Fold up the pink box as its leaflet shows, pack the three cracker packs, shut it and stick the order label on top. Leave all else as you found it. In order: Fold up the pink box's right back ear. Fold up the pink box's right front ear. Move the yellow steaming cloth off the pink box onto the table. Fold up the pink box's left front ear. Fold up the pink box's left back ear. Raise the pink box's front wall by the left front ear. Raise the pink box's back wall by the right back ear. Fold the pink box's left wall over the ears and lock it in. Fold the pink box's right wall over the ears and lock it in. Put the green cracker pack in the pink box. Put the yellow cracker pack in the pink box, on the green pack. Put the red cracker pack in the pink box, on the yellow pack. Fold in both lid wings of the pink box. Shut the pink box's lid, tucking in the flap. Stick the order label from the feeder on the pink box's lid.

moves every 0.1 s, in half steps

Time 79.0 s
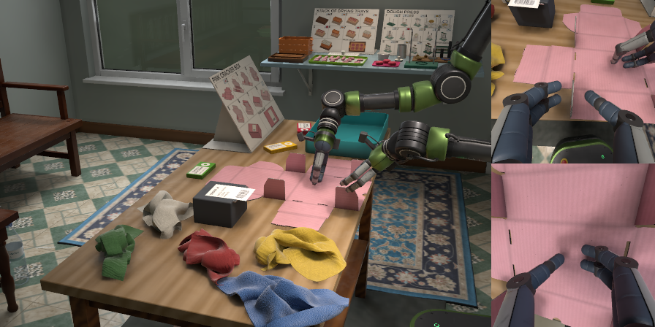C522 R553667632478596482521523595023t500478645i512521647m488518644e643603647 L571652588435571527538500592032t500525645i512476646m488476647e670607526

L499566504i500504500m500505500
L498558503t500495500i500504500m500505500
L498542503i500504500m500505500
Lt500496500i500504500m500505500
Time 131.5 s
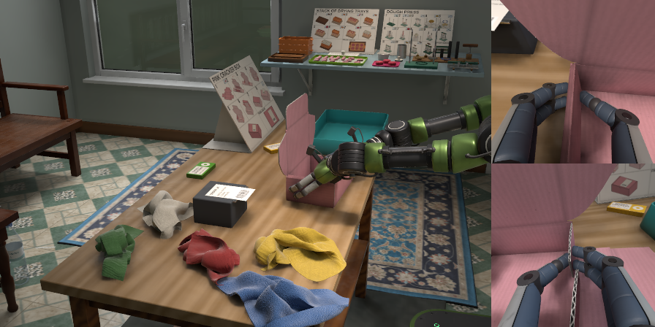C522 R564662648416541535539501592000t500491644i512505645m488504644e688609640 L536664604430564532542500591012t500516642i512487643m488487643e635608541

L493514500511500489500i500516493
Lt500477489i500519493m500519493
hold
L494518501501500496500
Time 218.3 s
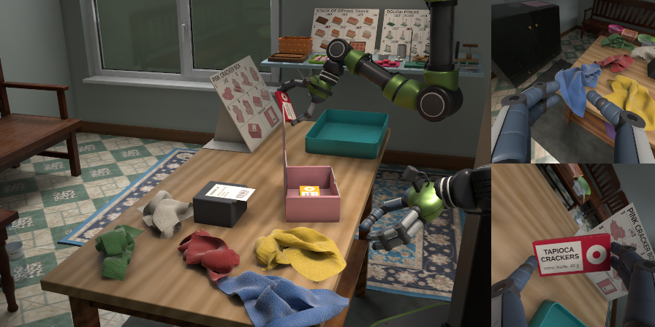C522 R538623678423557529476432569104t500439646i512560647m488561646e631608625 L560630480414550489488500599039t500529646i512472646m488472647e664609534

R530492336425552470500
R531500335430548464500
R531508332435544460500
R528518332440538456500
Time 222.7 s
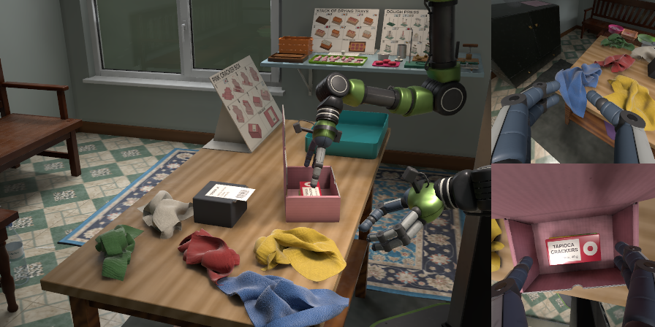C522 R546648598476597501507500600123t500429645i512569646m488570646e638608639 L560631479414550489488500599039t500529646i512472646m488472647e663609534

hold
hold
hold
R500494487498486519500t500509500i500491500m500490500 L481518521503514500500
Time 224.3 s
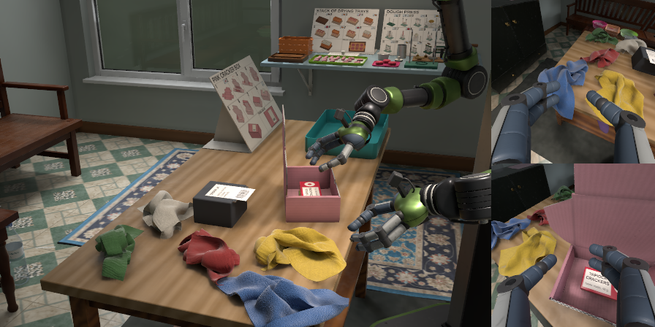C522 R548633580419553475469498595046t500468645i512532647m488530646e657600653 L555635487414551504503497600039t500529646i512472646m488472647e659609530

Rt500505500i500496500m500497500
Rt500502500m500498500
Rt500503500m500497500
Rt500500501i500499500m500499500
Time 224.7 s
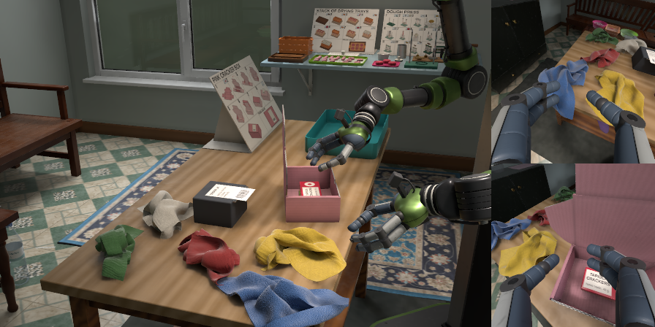C522 R548633580419553475469498595040t500471645i512529647m488528647e657600653 L555635486414551504503497600039t500529646i512472646m488472647e659609529

Rt500501500
L496504502
L495502504
hold
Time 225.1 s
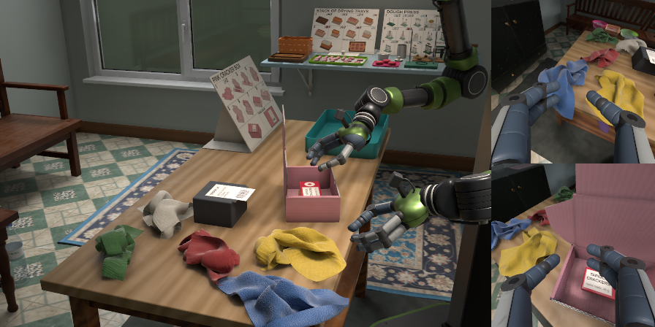C522 R548633580419553475469498595039t500472645i512528647m488528647e658600653 L555635486414551504503497600039t500529646i512472646m488472647e659609530

Rt500499500
hold
hold
B499500496
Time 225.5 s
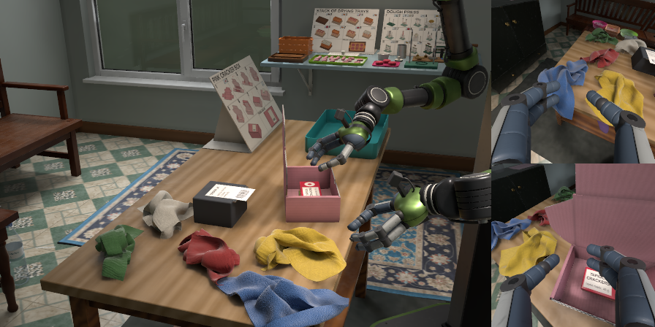C522 R548633580419553475469498595040t500471645i512528647m488528647e658600653 L555635487414551504503497600039t500529646i512472646m488472647e659609530

B496499486
B490499469
B485499453
B481499439
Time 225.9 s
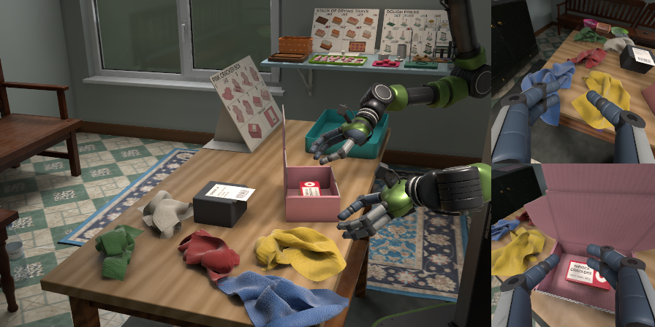C522 R552633594417553483479498598040t500471645i512528647m488528647e665600655 L550634501415551512512498599039t500529646i512472646m488472647e658609531

B478498431
B477498427
R484514485 B477499426
R487512485501500498500 B477501429
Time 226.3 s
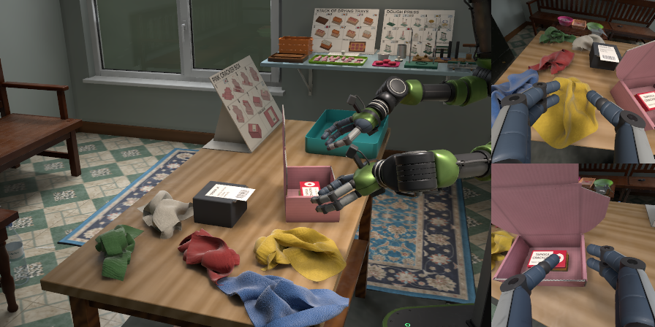C522 R563634621416554501499498600040t500471645i512528647m488528647e682602658 L542634529419551529533498594039t500529646i512472646m488472647e650609534

R494510488500500500500 B479501436
B482500447
R498508499499500502500 B486499460
R494508501 B491499476
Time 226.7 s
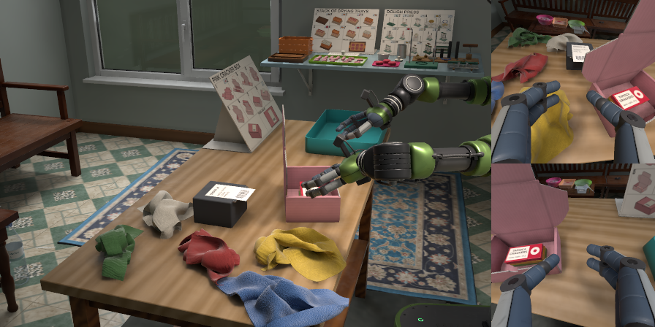C522 R574633635416553512513498599040t500471645i512528647m488528647e698602656 L541634548424551540546498589039t500529646i512472646m488472647e647609539

hold
R496508499500498500500
L494510498
R500508500
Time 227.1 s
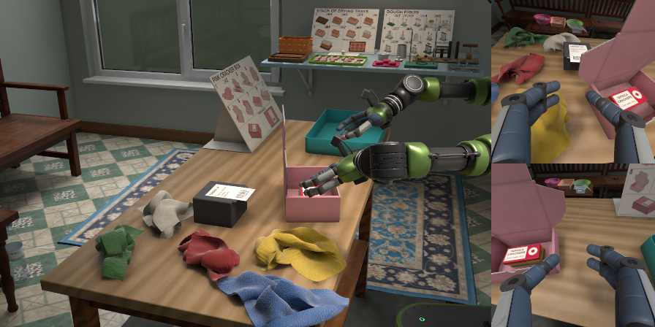C522 R574633636416553512513498599040t500471645i512528647m488528647e700602656 L540634549424551541546497589039t500529646i512472646m488472647e646609539

hold
hold
hold
hold
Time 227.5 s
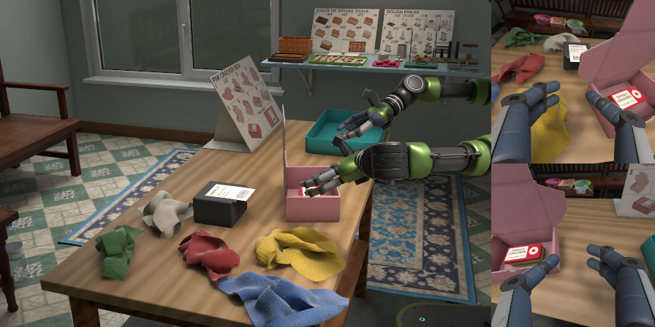C522 R574633635416553512513498599040t500471645i512528647m488528647e700602656 L540634549424551541546497589039t500529646i512472646m488472647e647609539

hold
hold
hold
R452500513500480500500 L479488521498500503500
R405496525499462502500 L465476536496500505500
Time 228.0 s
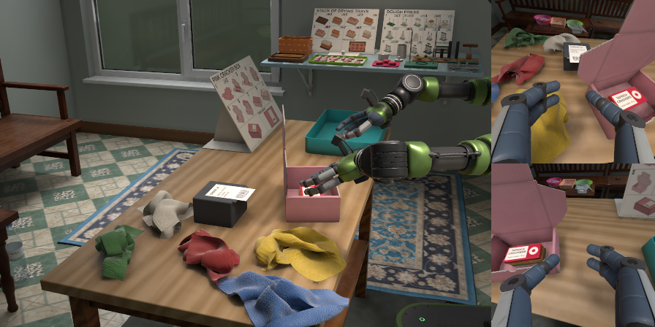C522 R572633636416553509509498600040t500471645i512528647m488528647e699603655 L539633550424551541546498589039t500529646i512472646m488472647e647609539

R365492535496444505500 L462476536
R351494537495436504500 L472488524
R355494538496438505500
R370494538496442505500
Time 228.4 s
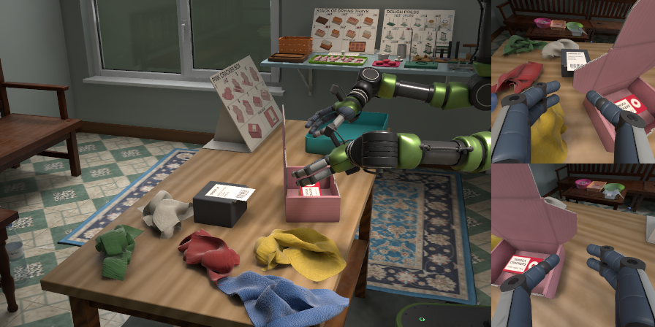C522 R550631640416551482478499598040t500471645i512528647m488528647e672609651 L536630554423550540546500589039t500529646i512472646m488472647e644609539

R400498532498456503500
R431500525499470502500 L498506499500500500500
R459504514
R478506509500492500500
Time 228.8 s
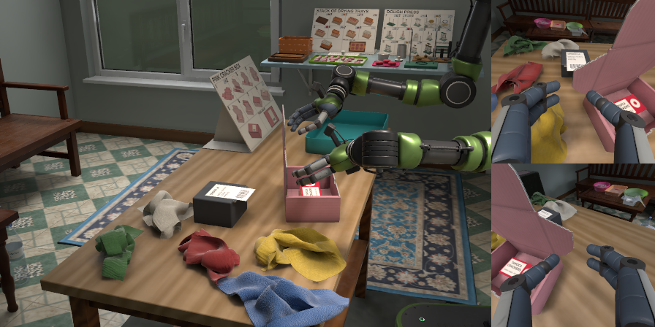C522 R540630643420550468463500593040t500471645i512528647m488528647e653609656 L536630554423550540546500589039t500529646i512472646m488472647e645609539

hold
R494508505
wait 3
L493508500
R494510505 L492510497
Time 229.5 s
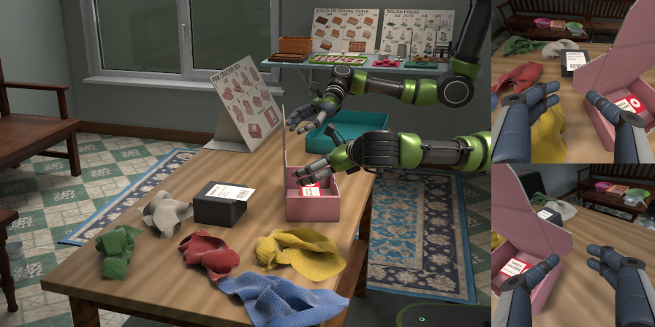C522 R540630643420550467462500592040t500471645i512528647m488528647e651608656 L536630554423550540546500589039t500529646i512472646m488472647e645609539

hold
R494512505
hold
hold
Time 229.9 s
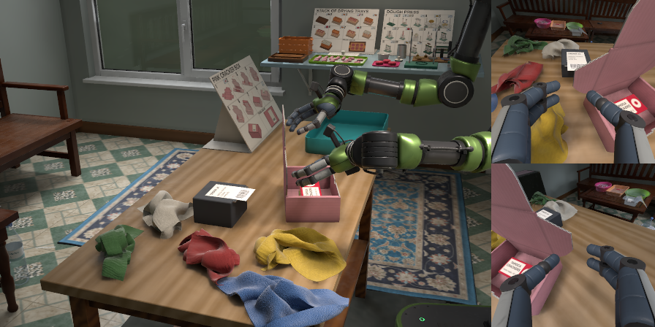C522 R540630643420550467462500592040t500471645i512528647m488528647e651608656 L536630554423550540546500589039t500529646i512472646m488472647e644609539

hold
R472518496498490499500 L475508506500510500500
R452524491498480496500 L453510515500522500500
R435530486498470496500 L431520520501532498500
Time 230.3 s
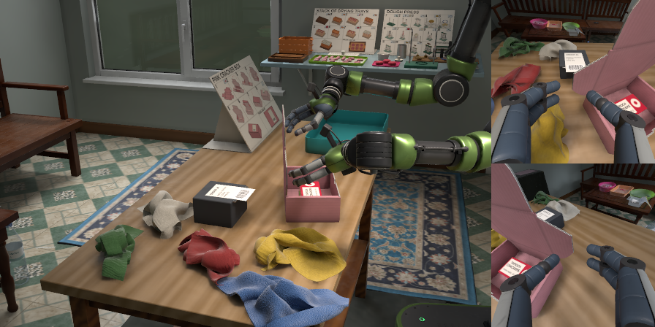C522 R536631642422550463457500590040t500471645i512528647m488528647e648608657 L533630555426550544551500586039t500529646i512472646m488472647e641608539

R431534478498468493500 L425526528501534496500
R445534453498476493500 L443524552501526496500
R465532430498488493500 L467518576501512496500
R487526435499510494500 L490514568501490498500
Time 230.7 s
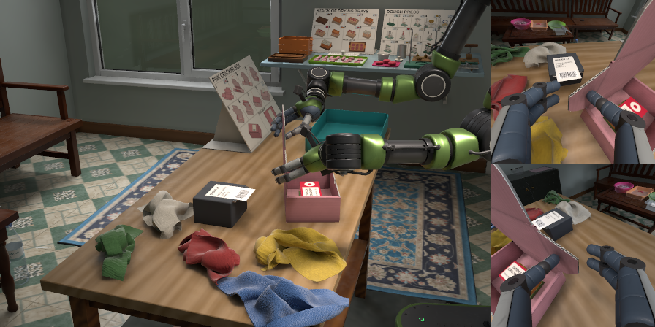C522 R528631634427550454446500584040t500471645i512528647m488528647e635605659 L525632563432551553562500579039t500529646i512472646m488472647e628605537

R501520453500530497500 L503508548500470500500
R507514475500546500500 L509500525500456503500
R507508488500552500500 L509498515499448502500
R509500492499556502500 L509500512500444500500
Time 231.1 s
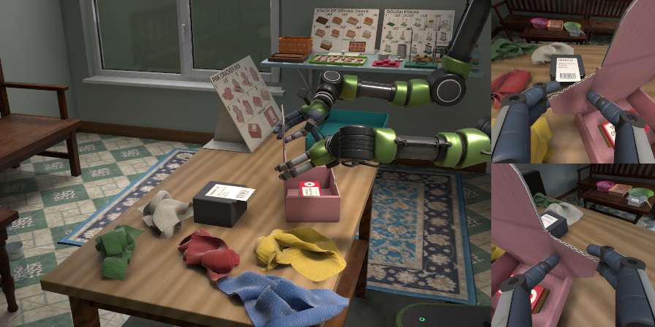C522 R529632630419551471466500594040t500471645i512528647m488528647e644607655 L527631567422551537544500590040t500529645i512472646m488472647e637607540

R510500490499556502500 L509502515500444500500
R510502487499556502500 L511504516502444501500
R511504486500556503500 L512506517500444503500
R509504485500554503500 L512506517500446503500m500503500
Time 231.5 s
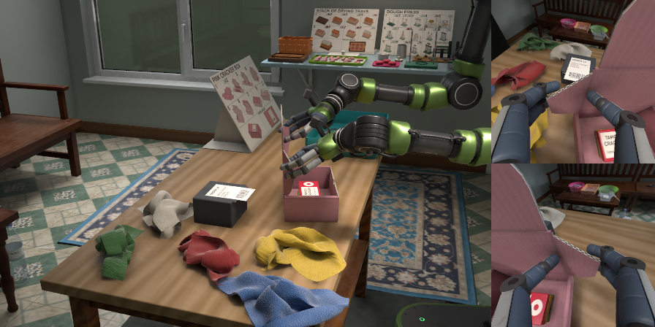C522 R531631629414551496495500600041t500471645i512528647m488531647e654609653 L528631569415551513516500599041t500529645i512472646m488469647e649609543

R508506483500552503500m500497499 L511508519499448502500
R506506482500550500500m500496499 L511508519500448500500m500504499
R505508481500550500500m500495499 L510508520500450500500m500505499
R506508479500550500500 L509508522502450501500m500506499
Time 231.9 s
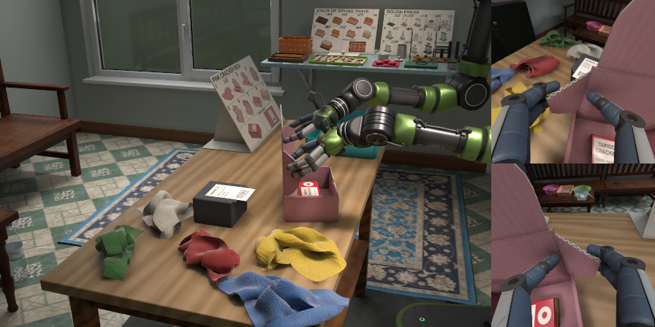C522 R533631627416551519522499598041t500471645i512528647m488530647e659609652 L530631570415551490488501599040t500529645i512472646m488470647e655609543

R504506478500546503500t500500501m500495500 L509506522500454503500
R501504483499534504500 L504506518500466503500m500506499
Rm500495499
R495506496m500494499
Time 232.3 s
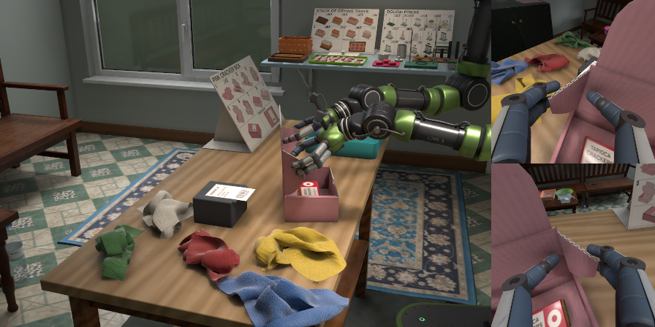C522 R534631625420550533538500592040t500471646i512528647m488529647e658609651 L532631572417550475471500596039t500529645i512472646m488472647e655609543

Rt500500499
hold
hold
R497508498501496498500t500504500i500496500m500498499 L498508506500502500500t500496500i500504500m500502499
R496506495501494498500i500495500m500499500 L498506509500506500500t500495500m500501500
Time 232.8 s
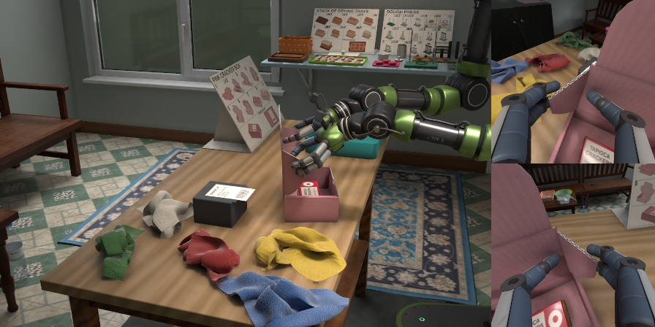C522 R534631624420550534539500592038t500472645i512528647m488527647e658609651 L532631572417550475471500596038t500528645i512473646m488472646e655609543

R498504493501490498500t500504500i500495500m500499500 L499504512500510500500t500495500i500504500m500500501
R498504493500490500500t500505500i500495500m500499500 L499504512500512500500t500495500i500504500m500500501
R498504493500488500500t500505500i500495500m500499500 L499504512500512500500t500495500i500504500m500501499
R496504492500488500500i500495500 L499504512500512500500t500495500i500504500m500502499
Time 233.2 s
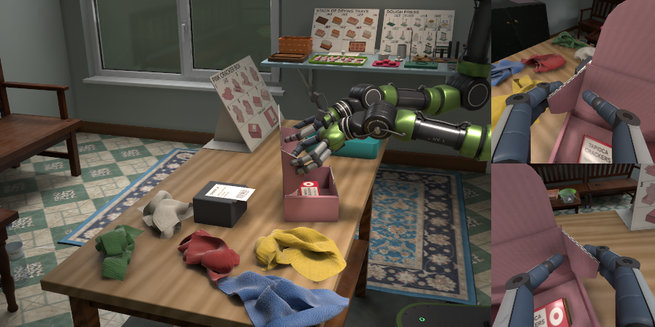C522 R534630623419550530535500594032t500477645i512522646m488529647e659609651 L532630573416550479475500597032t500523645i512477646m488469648e656609543

R496504492500488500500t500505500i500495500 L499504512500510500500t500495500i500504500
R496504492500488500500t500505500i500499500m500498499 L499504512498510499500t500495500i500501500m500501500
R496504492501488498500i500500499 L499504512498510499500t500495500i500499500
R496504492501488498500t500505500i500500499 L499502512500512500500t500495500
